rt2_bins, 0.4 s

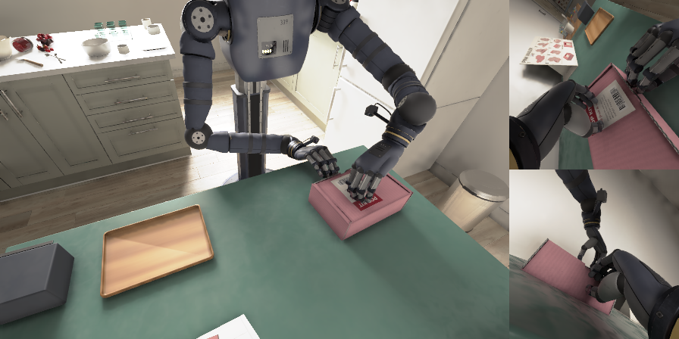R 497 25 908, 93 9 -34, 34 3 94, 16, tips 15 31 124, 21 61 125, 4 62 125, -12 62 122, -28 64 109. L 602 34 950, 22 -1 -98, -9 100 -3, 38, tips 12 -21 124, 20 -73 125, 4 -74 125, -13 -75 122, -28 -77 109. Base. Camera 877 -373 1419, -67 26 -70, 37 93 0

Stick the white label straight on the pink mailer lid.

0 128 128 128 128 128 128 211 128 128 128 128 129 128 128 128 128 128 128 128 128 128 128 98 125 127 128 127 128 154 128 128 128 128 128 128 128 128 128 128 128 128 128 128 128 128 128 128
